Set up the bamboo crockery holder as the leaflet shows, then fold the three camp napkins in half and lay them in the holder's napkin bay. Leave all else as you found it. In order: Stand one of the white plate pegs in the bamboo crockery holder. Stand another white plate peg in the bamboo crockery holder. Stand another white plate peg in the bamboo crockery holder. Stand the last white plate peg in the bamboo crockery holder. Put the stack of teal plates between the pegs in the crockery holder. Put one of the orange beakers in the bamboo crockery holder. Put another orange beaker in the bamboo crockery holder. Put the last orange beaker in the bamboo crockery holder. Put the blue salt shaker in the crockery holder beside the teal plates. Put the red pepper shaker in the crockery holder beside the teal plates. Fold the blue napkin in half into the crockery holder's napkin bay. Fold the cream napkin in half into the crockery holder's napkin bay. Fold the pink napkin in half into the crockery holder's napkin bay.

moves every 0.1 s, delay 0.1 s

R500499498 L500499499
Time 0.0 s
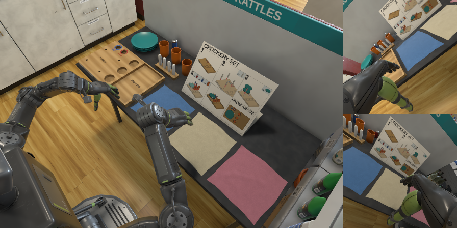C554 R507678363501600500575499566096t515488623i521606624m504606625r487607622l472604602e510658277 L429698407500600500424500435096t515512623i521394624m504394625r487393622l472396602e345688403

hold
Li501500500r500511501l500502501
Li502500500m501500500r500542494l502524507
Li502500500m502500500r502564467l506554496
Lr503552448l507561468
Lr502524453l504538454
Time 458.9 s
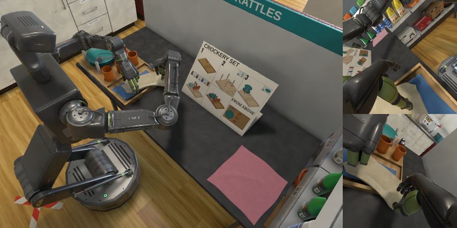C554 R488712468500600500451500587032t515523624i521570625m504570626r487570622l473573609e498681375 L448715449501600499437501577096t515511623i524395624m506395625r489459569l478461563e376690510

L499500500t500484501i500515501m500512500
L499501500t500485501i500514501m500512500
L499502500t500488500i500511500m500512500
L499502500t500487500i500511500m500512500
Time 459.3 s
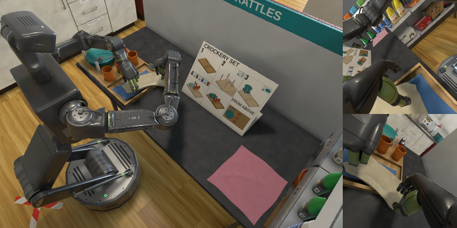C554 R488712468500600500451500587032t515523624i521570625m504570626r487570622l473573609e498681375 L448715449501600499437501578074t515496624i523409626m506406625r490460566l478461560e376691510

L499503501t500486500i500511500m500512500
L500503501499501500500t500489500i500511500m501512500
L500503501t500497500i500505500m501510500
L499503500499500499500t500498500i500505500m500505500
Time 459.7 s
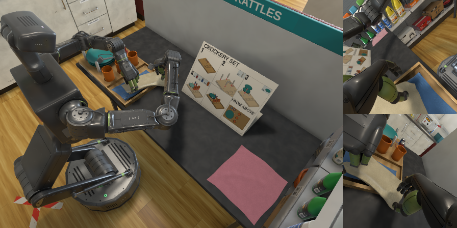C554 R488712468500600500451500587032t515523624i521570625m504570626r487570622l473573609e498681375 L448717450501600499437501578048t515483624i523421626m506419625r490460566l478461560e375691510

L499504500t500500499i500502500m500501500
L499504501t500493499i500505499m500502499r500500499l501499499
L500504501500501499500t500498500i500502500m500502500r499500500l501500500
L500503501499501499500t500493499i500504499m500505499r500500498l501499498
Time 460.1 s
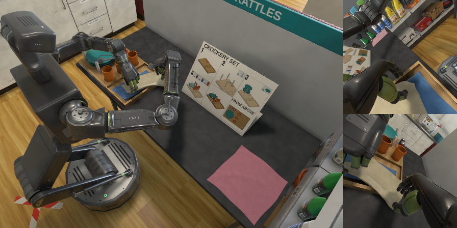C554 R488712468500600500451500587032t515523624i521570625m504570626r487570622l473573609e498681375 L448719450502600498437503578038t515479624i523427625m506425625r490460566l479461559e374693510

L499503501t500502500i500499500m500500501r500500501l500500501
L499503501i500498500m500499500
L499504500t500504501r500500501l500500501
L499504500
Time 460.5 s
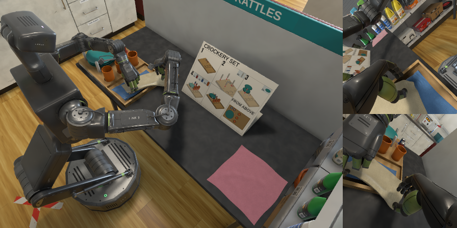C554 R488712468500600500451500587032t515523624i521570625m504570626r487570622l473573609e498681375 L448721450502600497438504578038t515479624i523427625m506426625r490460566l479461560e373694510

L499503501499501499500
L500502501
L500501500
L499501499
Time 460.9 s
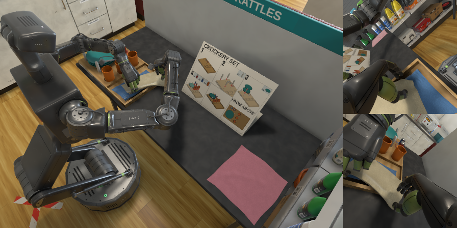C554 R488712468500600500451500587032t515523624i521570625m504570626r487570622l473573609e498681375 L449722451503600496439505579040t515480624i523426625m506426625r490460566l479461560e372695510

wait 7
L498501499
hold
L498502499
L498504500
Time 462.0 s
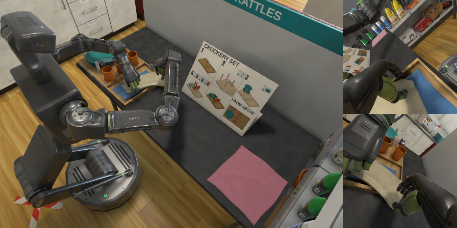C554 R488712467500600500451500587032t515523624i521570625m504570626r487570622l473573609e498681375 L449723451503600497439505579040t515480624i523426625m506426625r490460566l479461560e372695510

L498505500
L497506499
L497507499
L498499502500500500500
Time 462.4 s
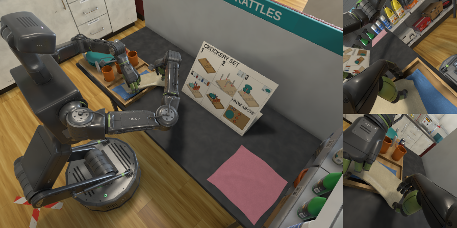C554 R488712467500600500451500587032t515523624i521570625m504570626r487570622l473573609e498681375 L449724451504600497439504579040t515480624i523426625m506426625r490460566l479461560e371696510

hold
L499499502500500500500
hold
hold
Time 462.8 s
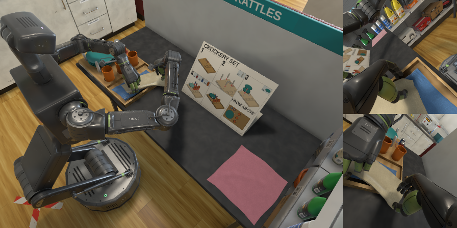C554 R488713468500600500451500587032t515523624i521570625m504570626r487570622l473573609e498681376 L449723451504600498438504579040t515480624i523426625m506426625r490460566l479461560e371695510

L499499500500500500500
Le501495502
hold
Le499491504
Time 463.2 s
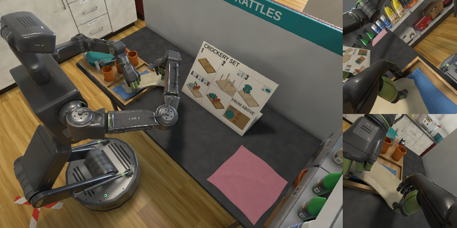C554 R488713468500600500451500587032t515523624i521570625m504570626r487570622l473573609e498681375 L449723452504600498438504579040t515480624i523426625m506426625r490460566l479461560e371694510

hold
hold
hold
hold
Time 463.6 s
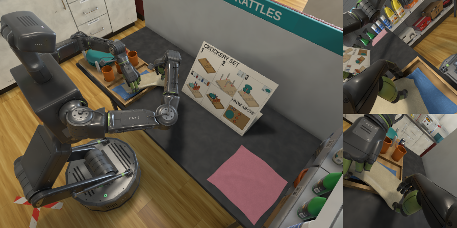C554 R488712468500600500451500587032t515523624i521570625m504570626r487570622l473573609e498681375 L449723452504600498438504579040t515480624i523426625m506426625r490460566l479461560e371692511

hold
Le500495502
L499499499e500483506
Le500474508
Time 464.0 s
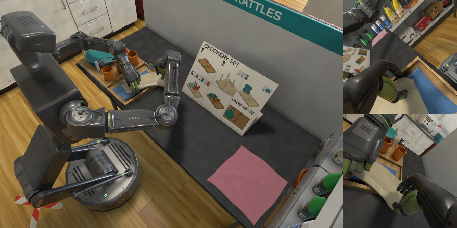C554 R488712468500600500451500587032t515523624i521570625m504570626r487570622l473573609e498681375 L449723452504600498438504579040t515480624i523426625m506426625r490460566l479461560e371689512

Le500470508
Le501471506
Le501471505
Le502474503
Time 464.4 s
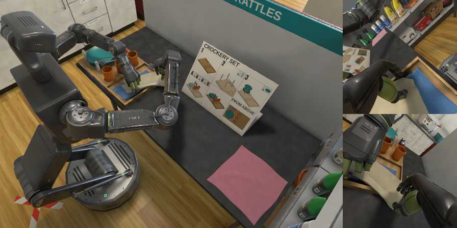C554 R488712468500600500451500587032t515523624i521570625m504570626r487570622l473573609e498681375 L449723452504600498439504579040t515480624i523426625m506426625r490460566l479461560e372676515

Le501481502
hold
hold
hold
